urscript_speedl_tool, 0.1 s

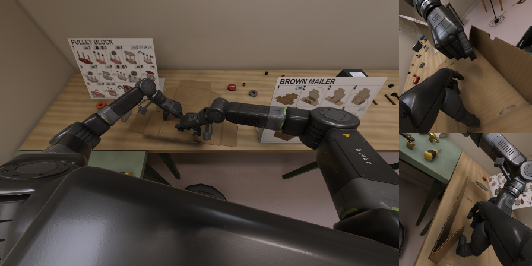R -52 557 325, -8 100 2, -97 -9 23, 29, tips 16 17 107, 16 77 107, 6 44 75, -10 40 66, -22 39 60. L -127 582 415, 1 100 1, -98 1 19, 72, tips 15 13 122, 16 -105 124, 6 -44 74, -10 -40 66, -21 -39 59. Base. Head 14 59. Camera 595, 0 86 51, 100 0 0

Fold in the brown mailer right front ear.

speedl(in_tool([-0.034, -0.067, -0.154, 0.00, 0.00, 0.00]), a=5) # right
rq_move(179) # right
set_thumb([0.000, 0.000, 0.000]) # right
set_index([0.000, 0.000, 0.000]) # right
set_middle([0.000, 0.000, 0.000]) # right
set_ring([0.000, 0.000, 0.000]) # right
set_little([0.000, 0.000, 0.000]) # right
speedl(in_tool([0.000, -0.004, -0.001, 0.00, 0.00, 0.00]), a=5) # left
rq_move(103) # left
set_thumb([0.000, 0.000, 0.000]) # left
set_index([0.000, 0.000, 0.000]) # left
set_middle([0.000, 0.000, 0.000]) # left
set_ring([0.000, 0.000, 0.000]) # left
set_little([0.000, 0.000, 0.000]) # left
set_base([0.000, 0.000, 0.00])
set_head([0.00, 0.00])
